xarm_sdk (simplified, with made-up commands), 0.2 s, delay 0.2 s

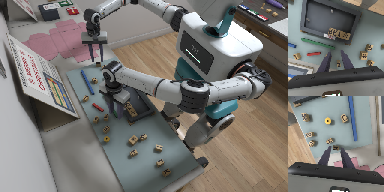R 454 -417 864, 0 0 -100, 93 -36 0, 40. L 506 -18 865, 0 0 -100, -46 89 0, 40. Base. Camera 692 503 1626, -35 -56 -75, -88 47 7
right.set_servo_cartesian([453.6, -416.9, 864.3, 180.0, -0.1, 69.2])
right.set_gripper_position(267)
left.set_servo_cartesian([506.1, -18.3, 864.6, -180.0, -0.2, -152.4])
left.set_gripper_position(267)
base.move(0.0, 0.0, 0.0)

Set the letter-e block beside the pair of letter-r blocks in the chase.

left.set_servo_cartesian([537.9, 3.6, 864.4, -179.7, 0.0, -104.8])
